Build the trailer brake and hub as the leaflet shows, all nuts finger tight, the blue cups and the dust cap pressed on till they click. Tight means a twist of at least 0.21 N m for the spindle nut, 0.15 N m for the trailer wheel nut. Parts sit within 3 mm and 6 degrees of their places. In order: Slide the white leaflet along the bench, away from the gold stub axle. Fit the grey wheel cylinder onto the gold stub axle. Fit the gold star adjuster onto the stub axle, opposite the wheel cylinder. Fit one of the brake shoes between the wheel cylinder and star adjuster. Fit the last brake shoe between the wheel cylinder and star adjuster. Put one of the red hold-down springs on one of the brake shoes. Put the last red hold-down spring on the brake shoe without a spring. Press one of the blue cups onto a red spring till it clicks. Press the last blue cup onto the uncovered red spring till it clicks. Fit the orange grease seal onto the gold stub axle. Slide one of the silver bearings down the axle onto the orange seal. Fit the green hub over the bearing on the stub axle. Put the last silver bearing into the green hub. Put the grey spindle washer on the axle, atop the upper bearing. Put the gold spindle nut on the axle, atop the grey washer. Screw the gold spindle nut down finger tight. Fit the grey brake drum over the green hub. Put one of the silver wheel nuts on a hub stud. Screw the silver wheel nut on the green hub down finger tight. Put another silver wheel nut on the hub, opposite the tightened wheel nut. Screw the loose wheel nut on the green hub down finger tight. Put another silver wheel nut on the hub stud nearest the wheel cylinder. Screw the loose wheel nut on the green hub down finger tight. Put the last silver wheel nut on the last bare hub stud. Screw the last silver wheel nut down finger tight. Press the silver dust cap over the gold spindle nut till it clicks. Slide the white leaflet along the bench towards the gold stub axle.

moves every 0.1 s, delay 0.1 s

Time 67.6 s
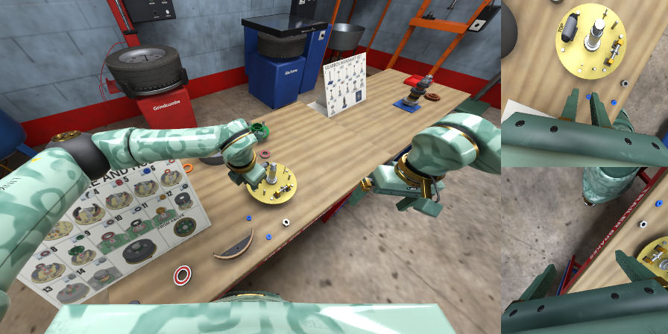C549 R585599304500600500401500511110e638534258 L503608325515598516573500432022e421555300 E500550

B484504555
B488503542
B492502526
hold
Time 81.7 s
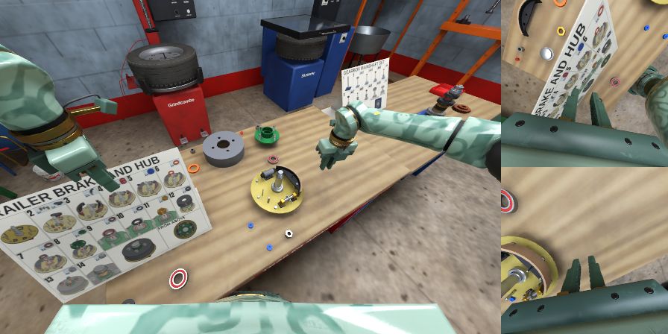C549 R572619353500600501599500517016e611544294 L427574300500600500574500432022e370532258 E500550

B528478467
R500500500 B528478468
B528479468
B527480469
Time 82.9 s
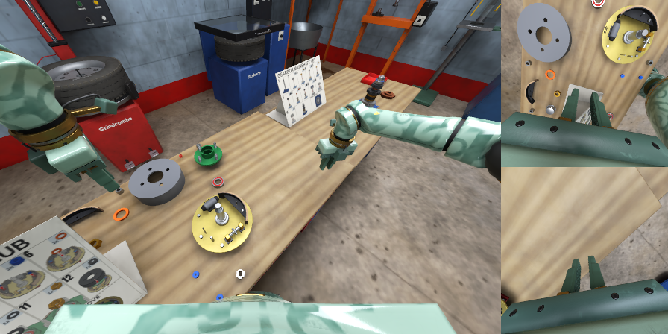C549 R572620353500600501599500517016e611544294 L427574300500600500574500432022e371532259 E500550

hold
hold
hold
hold
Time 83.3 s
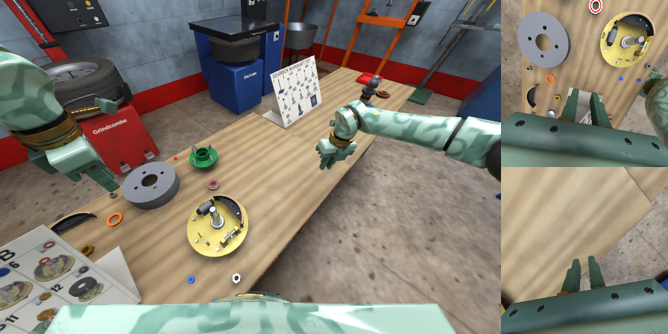C549 R572620353500600501599500517016e611544294 L427574300500600500574500432022e370532258 E500550

hold
L487509502500486500500
L471518503500472500500
L460525504500462500500
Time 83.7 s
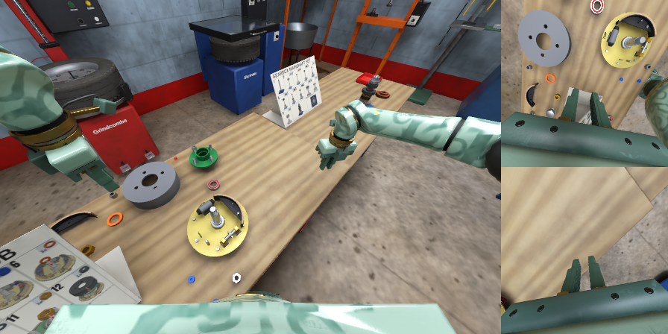C549 R572620353500600501598500517016e610544294 L425575301500600500578500438022e369533256 E500550

L457527505501458500500
L456529506501456501500
L456529506501455501500
L455529506500455501500
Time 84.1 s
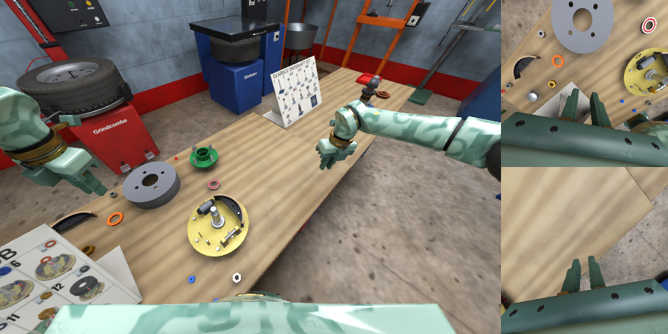C549 R572619353500600501599500517016e611544295 L408586303500600500600500493022e366536244 E500550

L455528506500455501500
L455529506501456501500
L455529506501456501500
L456528506501455501500
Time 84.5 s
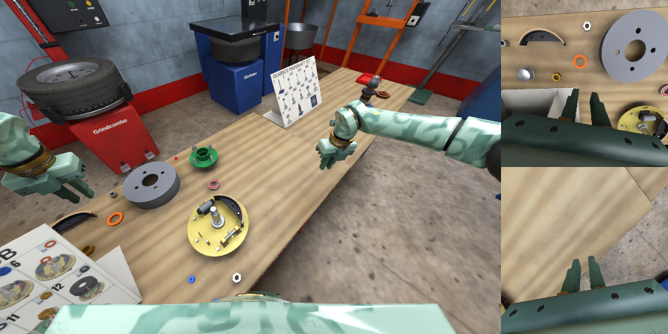C549 R572619353500600501599500517016e611544295 L392597305500600499587500548022e365537238 E500550

L456528506501455501500
L455529506501456501500
L456529506501456501500
L456529506501455501500
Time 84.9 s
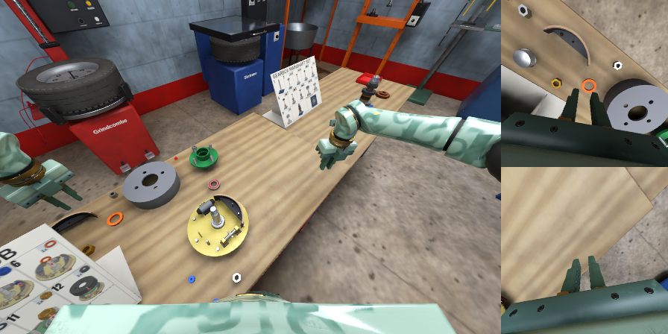C549 R572619353500600501599500517016e611544295 L370611308500600499532501595022e365539238 E500550

L458528506501457501500
L467527505501466501500
L478524504501477501500e503506516
L489515503501489501500
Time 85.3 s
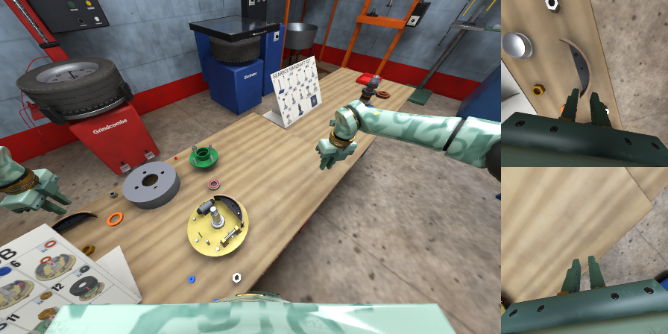C549 R572619353500600501599500517016e611544295 L353624310500600499473501596022e367542244 E500550

hold
hold
L501499500500500500500
hold
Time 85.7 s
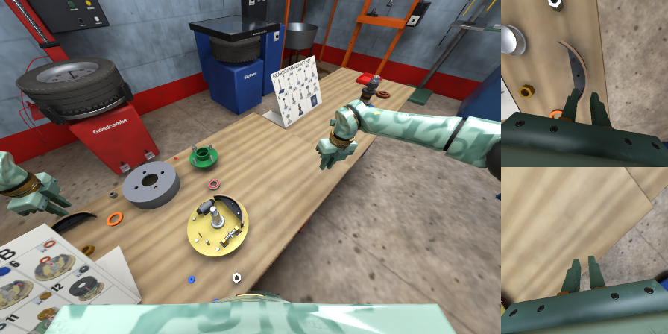C549 R572619353500600501599500517016e611544295 L350627311500600500464500593022e367543247 E500550

L500501500
L499511500500497500500
L498522501500494500500
L498526501500495500500
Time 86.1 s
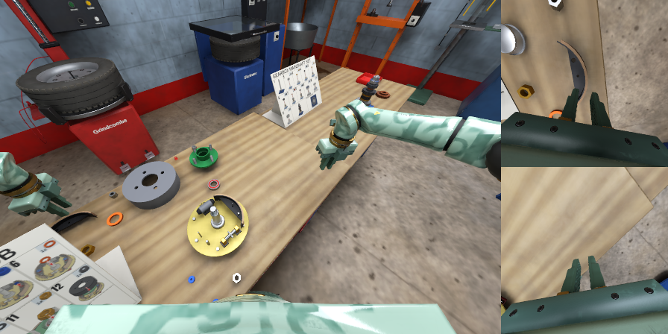C549 R572619353500600501599500517016e611544295 L350629311500600500462500593022e367543248 E500550

L499522500
L499512499
hold
hold
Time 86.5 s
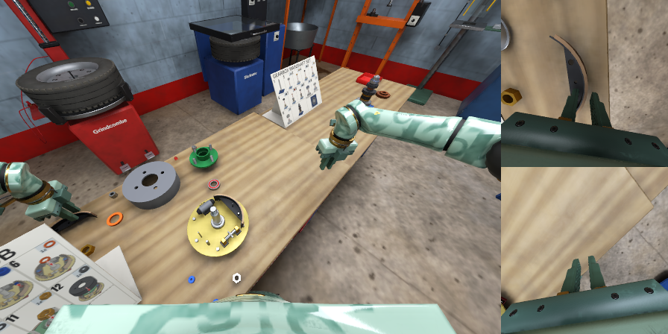C549 R572619353500600501598500517016e611544294 L350638311500600499458501591022e369547251 E500550

L500500499501500500478
hold
L500499500500500500500
L500499500
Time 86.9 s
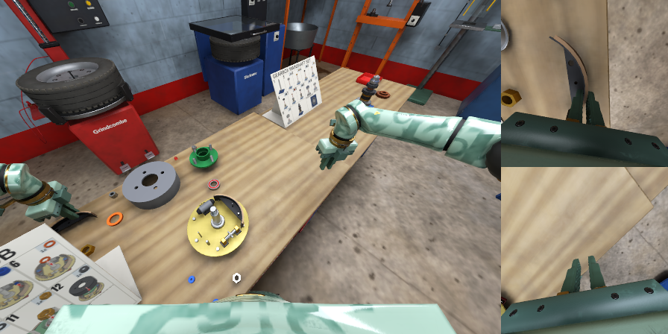C549 R572619353500600501599500517016e611544294 L349638311500600500458500591008e369547251 E500550

hold
hold
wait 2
L501498500
hold
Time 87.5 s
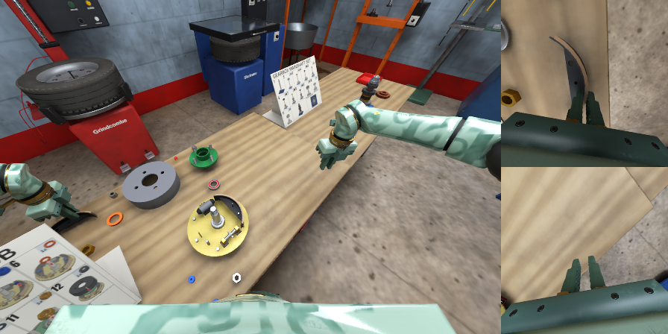C549 R572619353500600501599500517016e611544294 L349638311500600500458500591008e369547251 E500550

hold
L500499500
hold
L501497499500501500500
L506485498500507500500
L513474498500516500500
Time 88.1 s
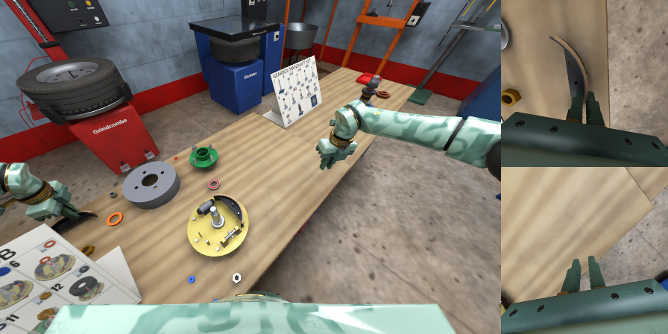C549 R572619353500600501599500517016e611544294 L350638311500600500459500591008e369547251 E500550

L525475496500529500500
L534483495499540500500
L537488494499546500500
L538489494499547499500
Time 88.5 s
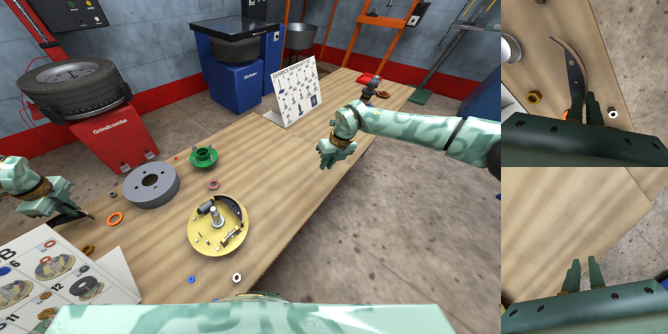C549 R572619353500600501599500517016e611544295 L359629310499600500497500600008e367543245 E500550

L538489493499546499500
L538489493499546499500
L538489494499546499500
L538489494499546499500
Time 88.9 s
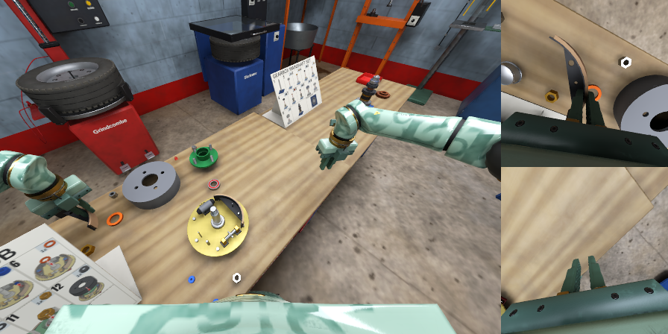C549 R572619353500600501599500517016e611544295 L373625307500600500554500584008e366541241 E500550

L538489494500546500500
L538489493500546500500
L538489493499546499500
L537489494499546499500
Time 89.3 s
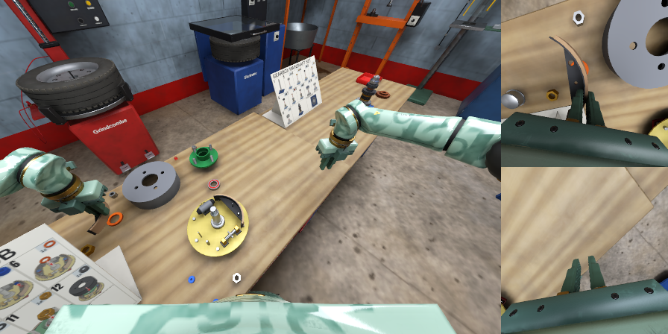C549 R572619353500600501599500517016e611544295 L391620305499600500597501522008e366541241 E500550

L537489495500546500500
L538489494500546500500e503499514
L538489493500546500500e504499516
L538489494500546499500e504499517
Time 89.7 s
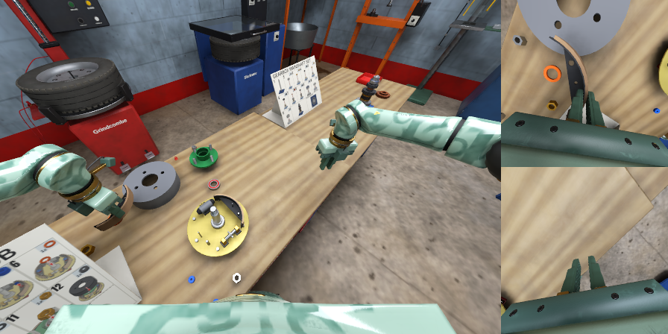C549 R572619353500600501599500517016e611544295 L407616302499600500590501456008e367541246 E500550

L537490493499546500500
L537490494499545500500
L538493494500545500500
L538497494500546499500
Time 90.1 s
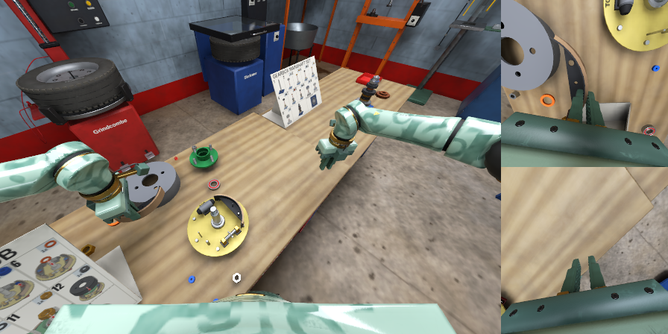C549 R572620353500600501599500517016e611544295 L423612300499600500542500409008e369541254 E500550

L538499493499546499500
L538499494500546500500
L538499494500546500500e519496535
L538499493500546499500e522496534
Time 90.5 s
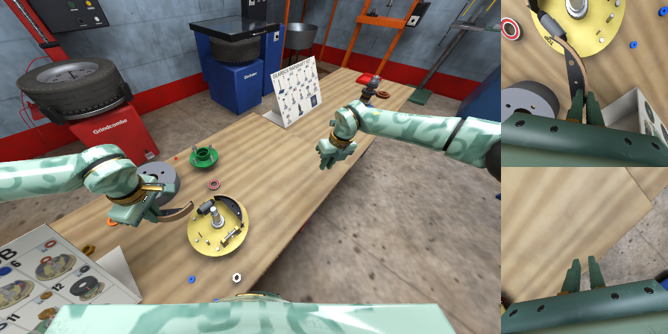C549 R572620353500600501599500517016e611544295 L439612298499600500475500403008e375543267 E500550

L537499493500546499500
L535501493499543500500
L525512495500531500500
L514522498500517499500
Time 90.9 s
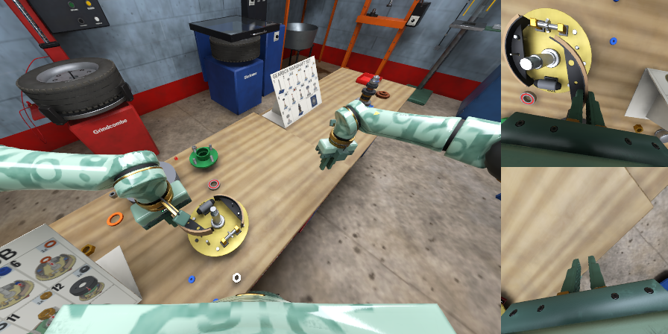C549 R572619353500600501599500517016e611544295 L454612295499600500420499440008e385541283 E500550

L505518499500506499500
hold
L500499499500500500500
hold
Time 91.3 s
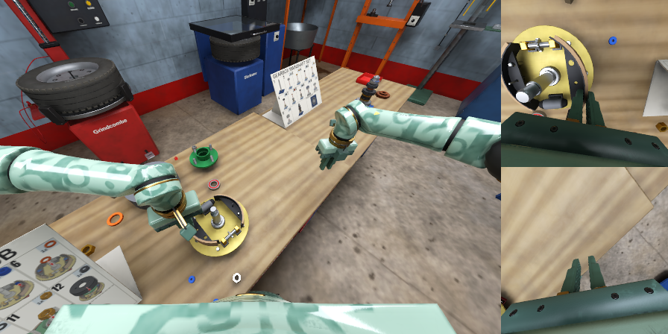C549 R572620353500600501599500517016e611544295 L458619295500600500412500453008e389545286 E500550

L500500499
L499502499499500499500
L499504498499500498500
L500508498
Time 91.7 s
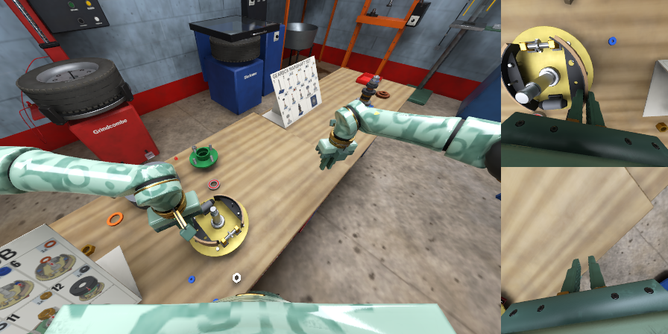C549 R572620353500600501599500517016e611544295 L458619294500600500412499453008e389545286 E500550

L500513498
L500516499
L500517499
L500511500
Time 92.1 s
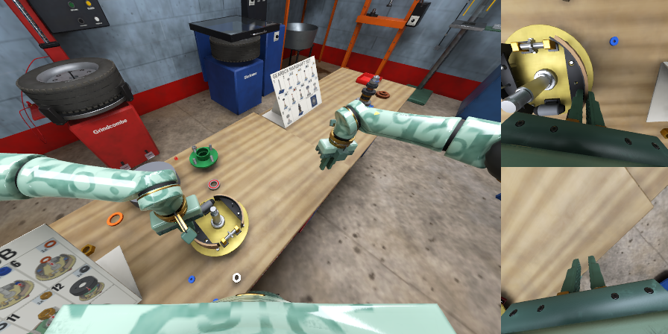C549 R572620353500600501599500517016e611544295 L458624294501600499412500453008e389548285 E500550

hold
hold
L500500500500500500510
L500500500500500500508
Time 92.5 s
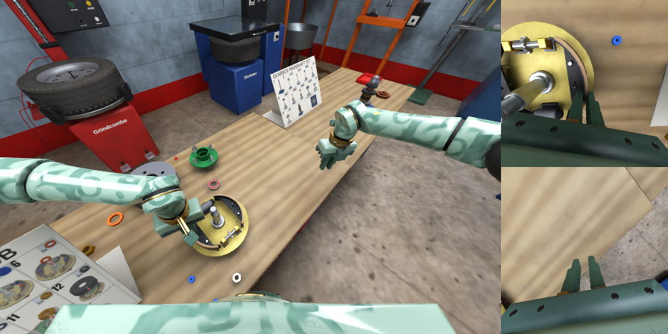C549 R572620353500600501599500517016e611544295 L458627294501600499412500453008e389550285 E500550

L500498499
L500491499
L500483500
L500480500
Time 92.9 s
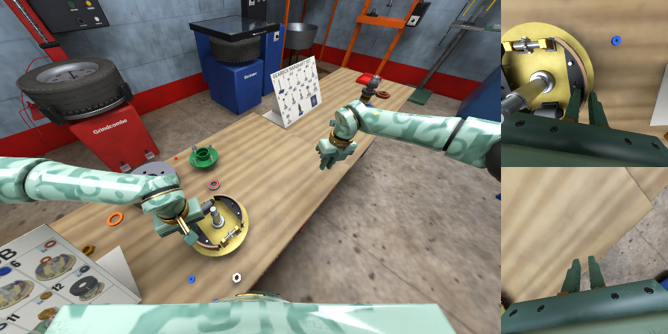C549 R572620353500600501599500517016e611544295 L458626294501600499412500453016e389549285 E500550

L500483500
L500490499
hold
hold
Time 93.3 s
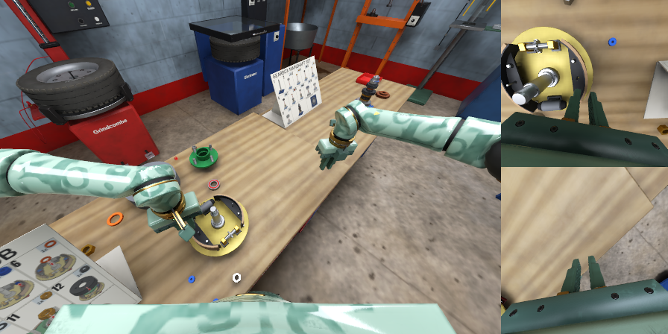C549 R572620353500600501599500517016e611544295 L458620294501600499412501453016e388545285 E500550

hold
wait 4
L490486498500496500512
L478472496500492500500
L468464494500488500500
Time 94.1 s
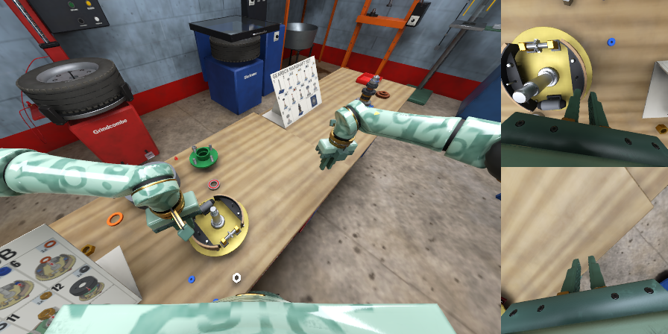C549 R572620353500600501599500517016e611544294 L456617294501600499413500451026e386544284 E500550

L462462493500486500500
L459461493499485501500
L459461493499485501500
L459461493499485501500
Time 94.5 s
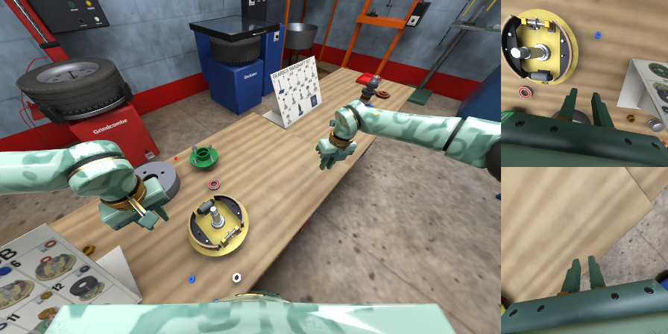C549 R572620353500600501599500517016e611544295 L444604292502600500422501438028e374536266 E500550

L459460492500485501500
L459461492500484501500
L459462493499484501500
L457464493499484501500
